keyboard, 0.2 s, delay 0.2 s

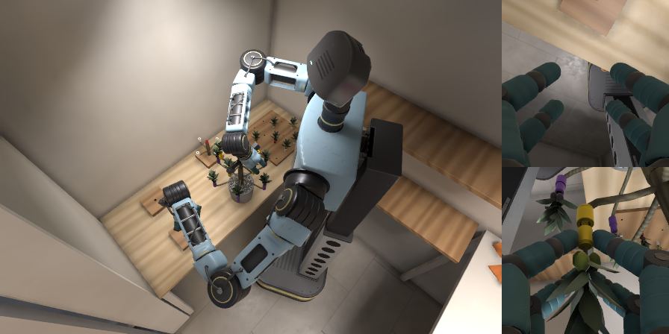R 29 868 595, 33 91 26, -62 0 78, 7, tips 19 -12 130, 19 12 130, -19 4 129, -19 -7 129. L -217 957 394, 0 100 0, 31 0 95, 39, tips 19 28 131, 19 -28 131, -19 -28 131, -19 28 131. Base. Camera 1201, 1 83 56, 100 -1 0

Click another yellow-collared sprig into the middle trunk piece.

R> f3 x7
